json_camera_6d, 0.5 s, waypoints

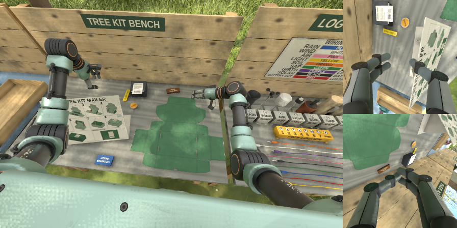R 130 -102 775, -68 0 74, -73 -14 -67, 0, tips 0 -6 144, 12 2 146, -12 2 146. L -393 -169 706, -2 26 97, 8 96 -25, 40, tips 0 29 145, 12 -28 146, -12 -28 146. Base. Head 7 56. Camera 836, 0 -55 -83
{"right": {"position": [0.130, -0.102, 0.775], "rotation": [-0.105, 0.990, -0.094, -0.730, -0.141, -0.669], "gripper": 0.000, "thumb": [0.000, -0.006, 0.144], "index": [0.012, 0.002, 0.146], "middle": [-0.012, 0.002, 0.146]}, "left": {"position": [-0.393, -0.169, 0.706], "rotation": [0.996, -0.074, 0.044, 0.083, 0.964, -0.254], "gripper": 0.040, "thumb": [0.000, 0.029, 0.145], "index": [0.012, -0.028, 0.146], "middle": [-0.012, -0.028, 0.146]}, "base": [0.000, 0.000, 0.000], "head": [0.120, 0.980]}

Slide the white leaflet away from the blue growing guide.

{"right": {"position": [0.130, -0.102, 0.775], "rotation": [-0.105, 0.990, -0.094, -0.730, -0.141, -0.668], "gripper": 0.000, "thumb": [0.000, -0.006, 0.144], "index": [0.012, 0.002, 0.146], "middle": [-0.012, 0.002, 0.146]}, "left": {"position": [-0.400, -0.085, 0.746], "rotation": [0.995, -0.079, 0.058, 0.092, 0.962, -0.256], "gripper": 0.029, "thumb": [0.000, 0.023, 0.145], "index": [0.012, -0.021, 0.146], "middle": [-0.012, -0.021, 0.146]}, "base": [0.000, 0.000, 0.000], "head": [0.118, 0.980]}
